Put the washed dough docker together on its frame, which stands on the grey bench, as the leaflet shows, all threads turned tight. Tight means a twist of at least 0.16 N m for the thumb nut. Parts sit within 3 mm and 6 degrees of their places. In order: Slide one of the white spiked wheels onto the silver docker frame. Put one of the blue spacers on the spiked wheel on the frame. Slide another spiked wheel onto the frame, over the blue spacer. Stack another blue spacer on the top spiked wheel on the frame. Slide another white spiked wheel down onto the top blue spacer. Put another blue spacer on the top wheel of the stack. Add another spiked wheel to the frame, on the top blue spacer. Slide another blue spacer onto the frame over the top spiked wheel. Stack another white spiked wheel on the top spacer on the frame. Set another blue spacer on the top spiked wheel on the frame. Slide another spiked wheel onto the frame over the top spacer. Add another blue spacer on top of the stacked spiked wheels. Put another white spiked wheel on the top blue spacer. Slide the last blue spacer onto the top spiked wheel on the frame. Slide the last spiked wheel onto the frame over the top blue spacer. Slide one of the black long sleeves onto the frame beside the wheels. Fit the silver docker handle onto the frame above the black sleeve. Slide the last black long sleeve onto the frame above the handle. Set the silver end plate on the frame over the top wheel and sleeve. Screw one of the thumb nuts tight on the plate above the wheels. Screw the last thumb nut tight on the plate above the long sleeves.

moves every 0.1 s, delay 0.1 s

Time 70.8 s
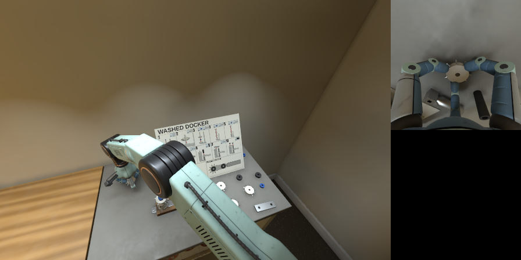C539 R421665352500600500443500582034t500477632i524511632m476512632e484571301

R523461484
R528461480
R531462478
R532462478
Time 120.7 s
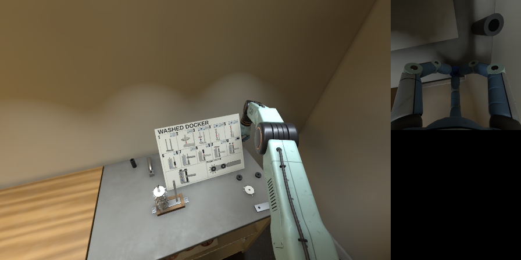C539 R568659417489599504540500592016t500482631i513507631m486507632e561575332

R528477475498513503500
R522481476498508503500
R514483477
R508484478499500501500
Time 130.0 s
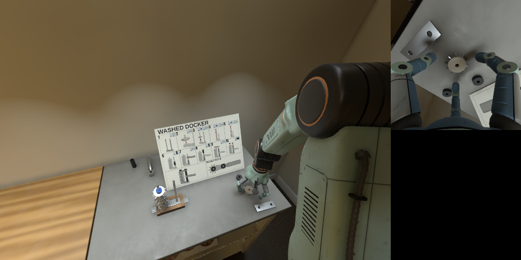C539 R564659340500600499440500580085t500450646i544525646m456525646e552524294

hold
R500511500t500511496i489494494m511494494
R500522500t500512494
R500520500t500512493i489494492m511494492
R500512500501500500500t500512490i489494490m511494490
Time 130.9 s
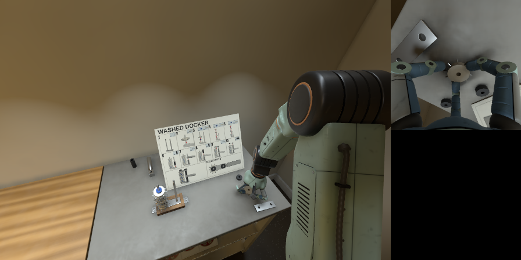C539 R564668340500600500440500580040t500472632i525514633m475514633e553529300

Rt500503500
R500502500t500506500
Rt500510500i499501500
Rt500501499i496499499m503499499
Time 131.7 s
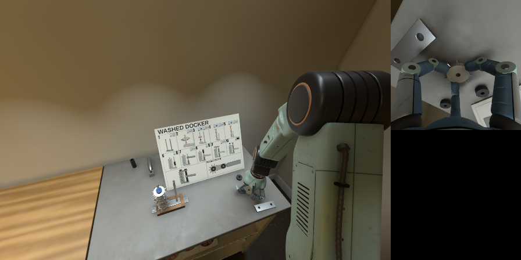C539 R564668340500600500440500580035t500478631i524512632m476512632e553529300

R487476497500499500500m511496495
R475470495500498500500
R463469493500497500500
R456471491499497500500
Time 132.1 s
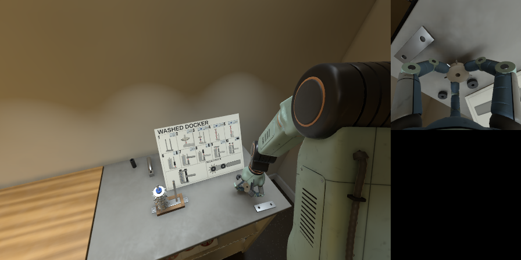C539 R558659339500600501439500579035t500478631i524512632m476512632e550523292

R454472491499497500500
R454474491500497501500
R453475491500497501500
R452475491499496501500
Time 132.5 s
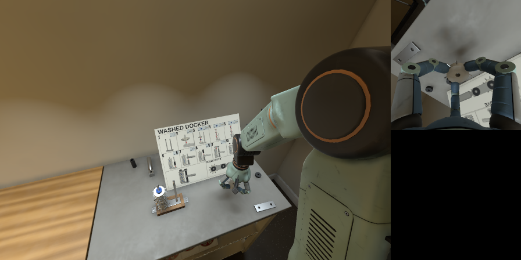C539 R539647335501600501436500577035t500478631i524512632m476512632e543517279

R452475491499496501500
R453475491500497501500
R453475491500497501500
R452475491499497501500
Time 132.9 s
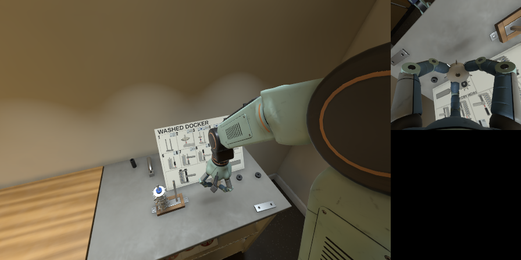C539 R519636331500600501432500573035t500478631i524512632m476512632e540514270

R451475491499497500500
R451475491499497500500
R452476491500497501500
R452477492
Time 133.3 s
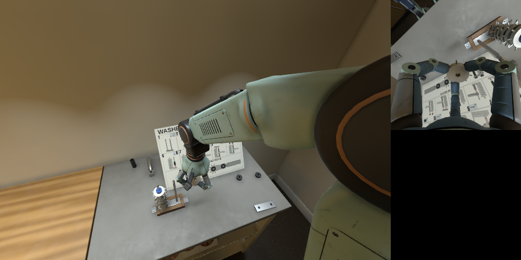C539 R498625327501600500429501570035t500478631i524512632m476512632e538513267

R453479492499498501500
R455480493
R461483494
R468486495500499501500
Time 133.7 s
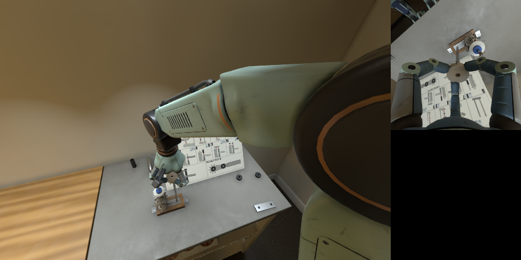C539 R478615323501600500427500568035t500478631i524512632m476512632e533515268

R476490496
R482492497500499500500
R490496499
hold
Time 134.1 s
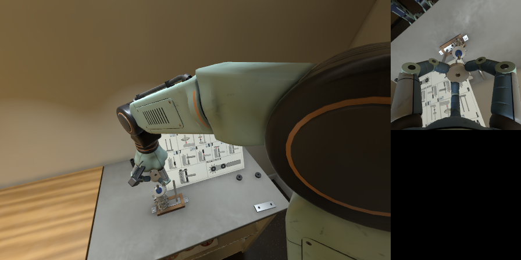C539 R466610321500600500426500567035t500478631i524512632m476512632e529516270

R500500500
R501500500500500501500
hold
R500500500t500504499i489495494m512496494
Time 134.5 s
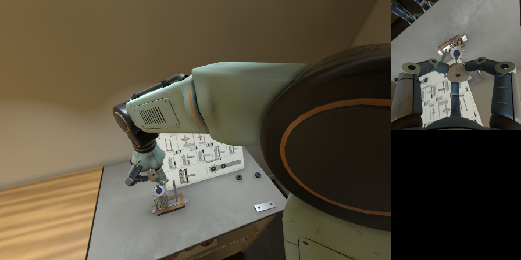C539 R466610321500600500426500567035t500478631i524512632m476512632e528516270

hold
hold
R500509500
R501519500
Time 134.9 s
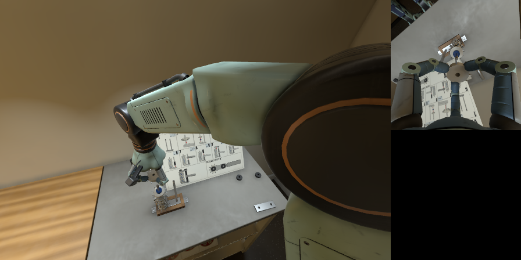C539 R466610321500600500426500567035t500478632i524511632m476512631e528516270

R501523500
R500522500
R500519500
R500516500
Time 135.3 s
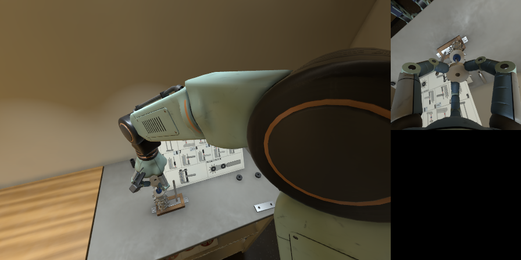C539 R466619321500600500426500567034t500478632i524511632m476512631e526517272

R500514500
R501513500
R500512500
R500510500
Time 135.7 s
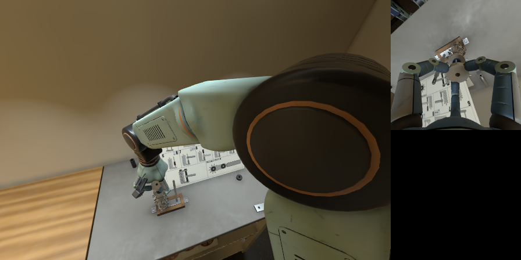C539 R466625321500600500426500567034t500478632i524511632m476512631e524519274

R500506500
hold
hold
hold
R500505500t500502499i494498497m506498498
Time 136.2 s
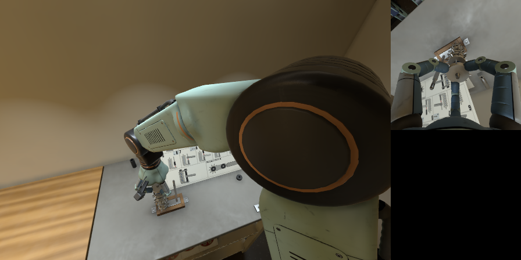C539 R466628321500600500426500567034t500478632i524511632m476512631e523519275

R500509500t500500499i499500500m501500500
R500509500t500498500i502501500m498501500
R499505500t500496500i504502500m497502500
R500496500t500495501i504502502m496502502
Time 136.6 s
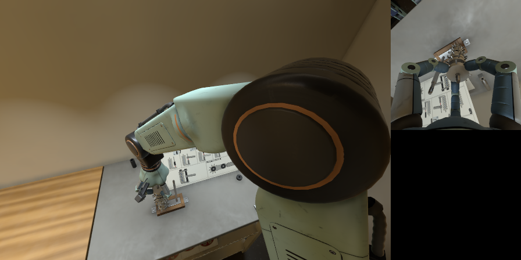C539 R466631321500600500426500567037t500477632i525512632m475513632e522520276

R500485500t500496500
R500475500t500495500i500501500m499501500
R500469500t500496500i499502499
R500469500m501501499
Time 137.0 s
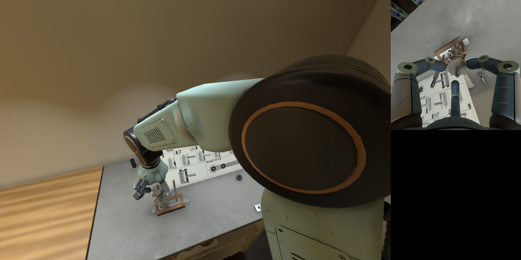C539 R466625321500600500426500567045t500471632i529514634m472515633e524519274

R500474500m500501500
R500485500
R500495500
hold
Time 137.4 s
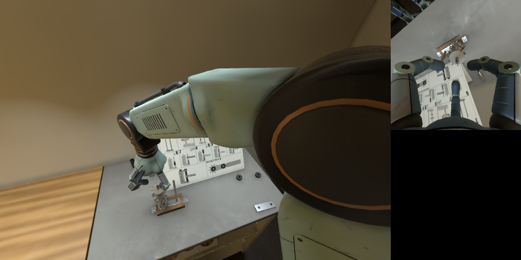C539 R466615321500600500426500567047t500469632i528515632m473515632e527517271

hold
B504502500
B515508500
B529514500
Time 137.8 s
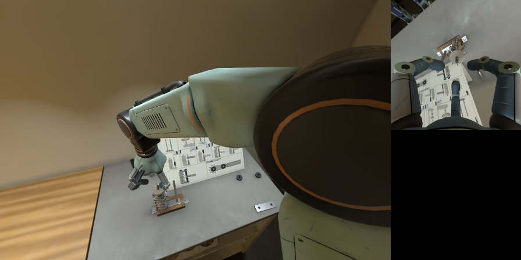C539 R466614322500600500426499567047t500469632i528515632m473515632e527517271

B540519500
B542520500
B536518500
B522511500
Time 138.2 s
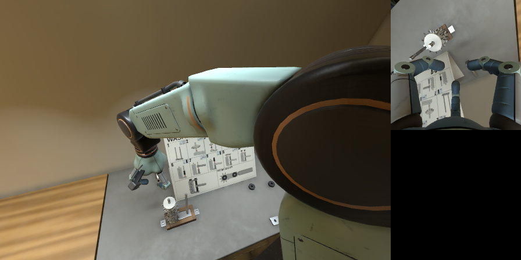C539 R466615321500600500426500567047t500469632i528515632m473515632e530516268

hold
hold
hold
hold
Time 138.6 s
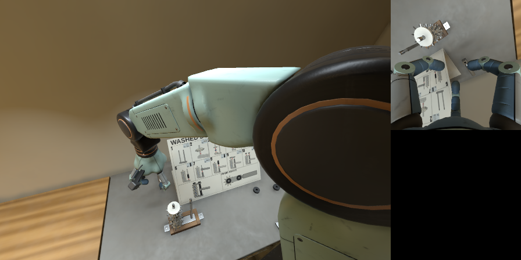C539 R466614321500600500426500567047t500469632i528515632m472515632e527517271

hold
hold
hold
R495505506500494500500
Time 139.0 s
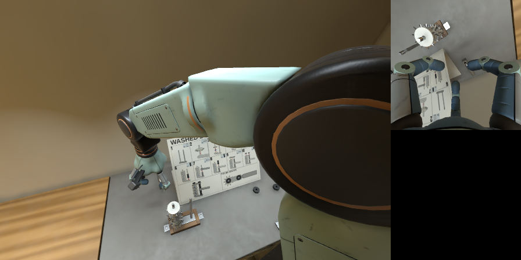C539 R466614321500600500426500567047t500469632i528515632m472515632e527517271

R487511514500488500500
R480517522500482500500
R476521527500477500500
R474524530500474500500
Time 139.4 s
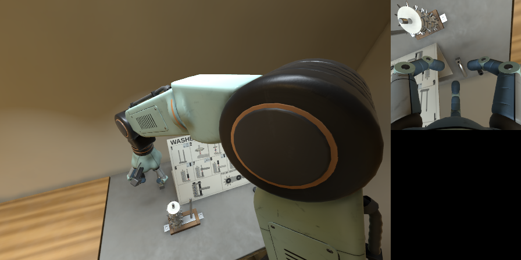C539 R460620328500600500414500550047t500469632i528515632m472515632e522520276

R473524531500474501500
R472525531501473501500
R472526531501473501500
R472526531500473501500
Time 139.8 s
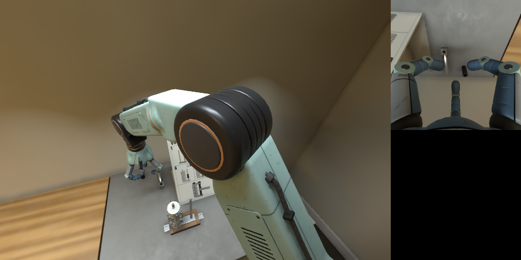C539 R446632343500600500400500507047t500469632i528515632m472515632e506535290

R473526531500474501500
R475526528501476501500
R478525524501478501500
R482524519501483500500
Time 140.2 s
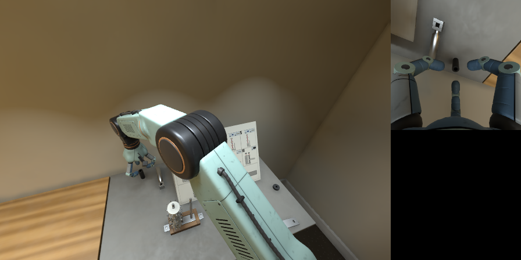C539 R437642354500600499403500475047t500469632i528515632m472515632e498548298

R487522513501489500500
R493519508501493501500
R497514503
R499507501
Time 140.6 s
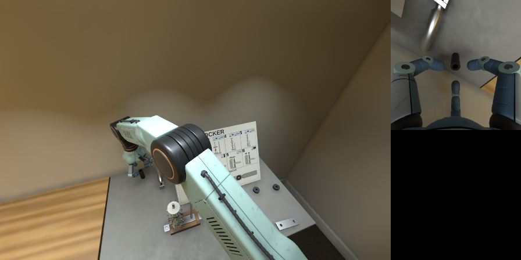C539 R432651359500600500408500460047t500469632i528515632m472515632e492560303

R500503500500500500500
hold
hold
hold
R500511499t500511500i490495500m510495500
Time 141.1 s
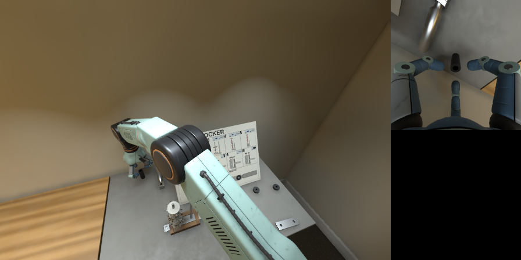C539 R432652360500600500408500460047t500469632i528515632m472515632e492561303

R500520498
R500518499t500510500i489494500m511494500
R500510500t500510500i489494500m511494500
Rt500509500i490494500m510494500
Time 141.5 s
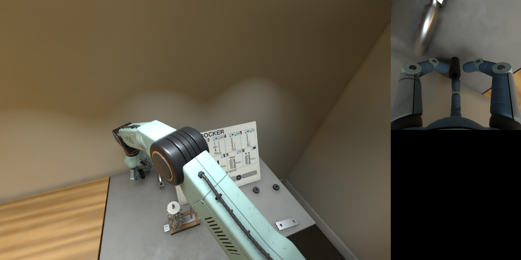C539 R432658359500600500408500460027t500479632i519511633m481511633e491563304

Rt500508500i495497500m505497500
Rt500498498i497498497m503498497
Rt500501495i492495492m508495492
R500495500t500505493i487492488m513492488
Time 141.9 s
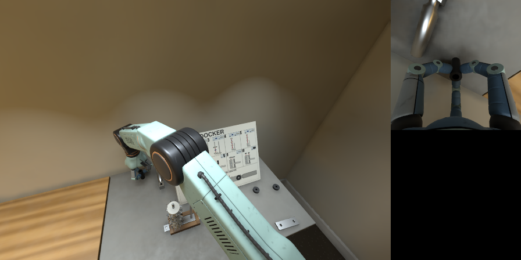C539 R432658359500600500408500460017t500484634i514509634m486509634e491563304

R501485498t500508494
R508476492500501500500t500507496i488494492m512494492
R516471486500502500500
R523469479500503500500
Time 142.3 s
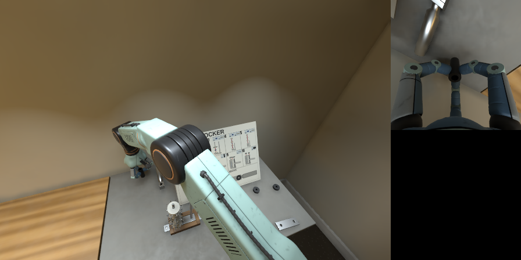C539 R435651357500600500408500461016t500482631i513507632m487507632e495554301

R528469474500503500500
R531470471500504499500
R532472470499504499500
R533473470499504499500
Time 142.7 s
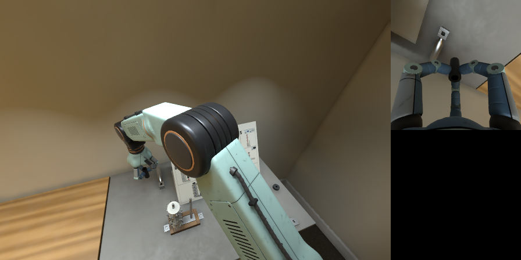C539 R445640347500600501406500465016t500482631i513507632m487507632e503540294

R534473471499503499500
R535474473
R536475474499501500500
R536475474
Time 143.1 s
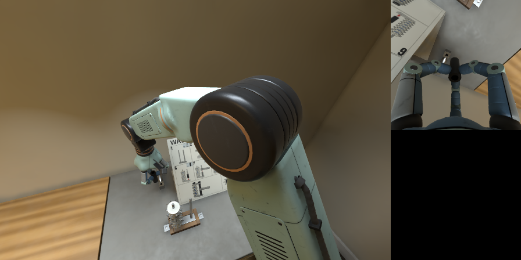C539 R461627333500600500405500469016t500482631i513507632m487507632e520522280

R537474474
R537475474
R537475475
R535476476
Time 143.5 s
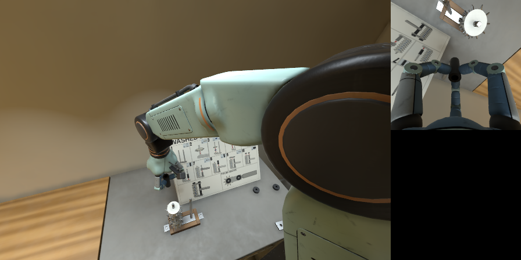C539 R475618323499600500405499470016t500482631i513507632m487507632e531515270

R532478478m512493491
R528481481
R523484484
R517488488
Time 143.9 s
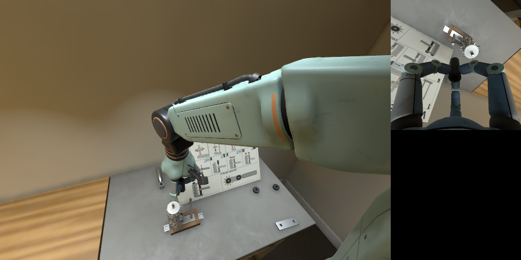C539 R489608314499600500405499470016t500482631i513507632m487507632e545511256

R512491491
R507496496
hold
R500500500
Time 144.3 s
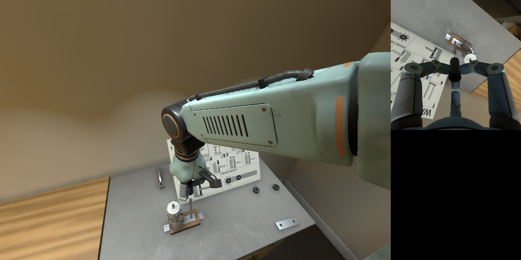C539 R495605310499600500405499470016t500482631i513507632m487507632e550510251

hold
Ri489493491
hold
hold
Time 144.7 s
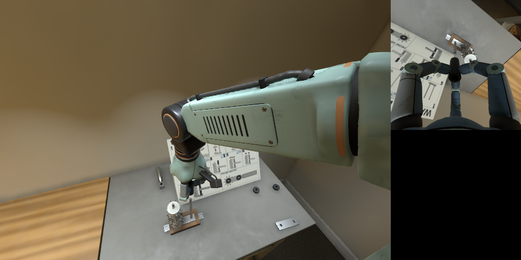C539 R495605310500600500405500470016t500482631i513507632m487507632e550510251

R499511500
R499521499
R500522500
R500518500
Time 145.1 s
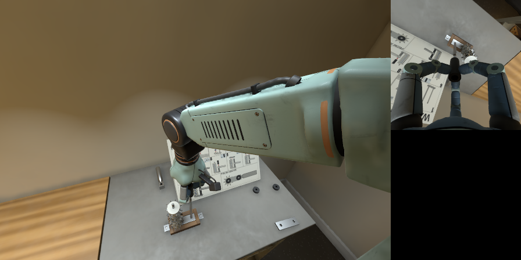C539 R495609309500600500405500470016t500482631i513507632m487507632e549510252

R500517500
R500516500
R500518500m511492491
R500521500
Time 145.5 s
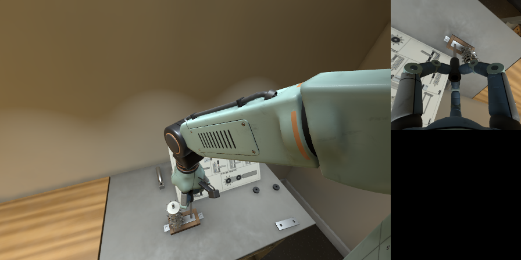C539 R495617309500600500405500470016t500482631i513507632m487507632e546510255

R500525500
R500528500
R500531500
R500531500
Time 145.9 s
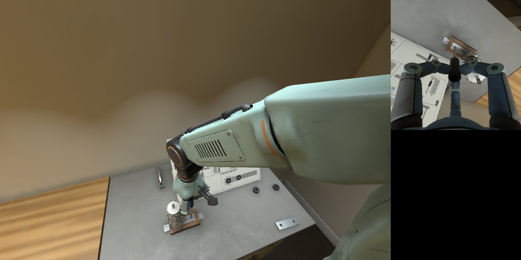C539 R495627309500600499405500470016t500482631i513507632m487507632e542511260

R500519500
R500506500
hold
hold
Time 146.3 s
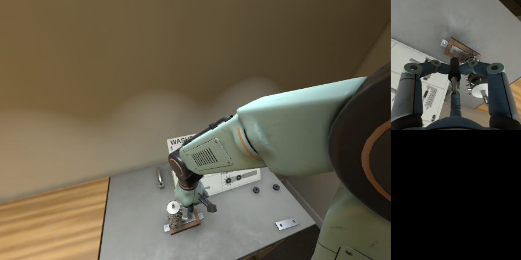C539 R495636309500600499405500470016t500482631i513507632m487506632e538513265

R500510500t500506498i492494494m509494494
R500520500t500502499i497498498m503498498
R500520500t500499500i501501500m499501500
R500512500t500497500i503502500m497502500
